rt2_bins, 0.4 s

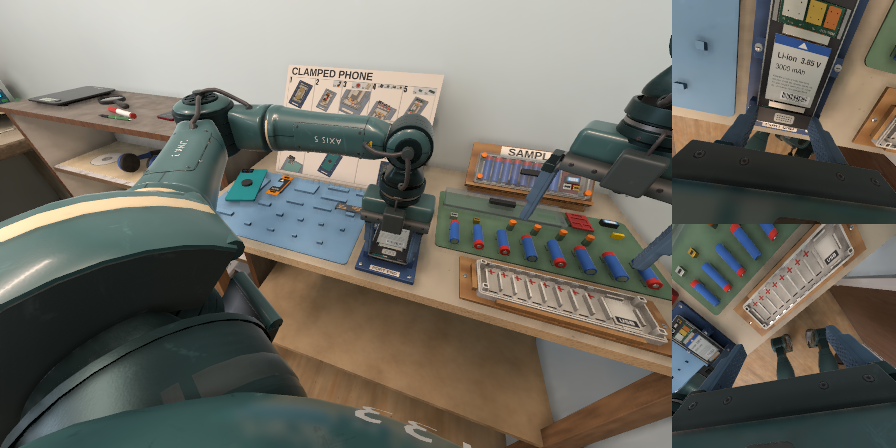R 479 38 175, 0 0 -100, 0 -100 0, 110. L 391 252 42, 0 0 -100, 47 -88 0, 68. Base. Head 48 40. Camera 86 63 393, 51 57 -64, 74 -67 0

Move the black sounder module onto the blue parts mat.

0 128 128 128 128 128 128 0 128 129 136 128 128 128 120 128 128 128 128 128
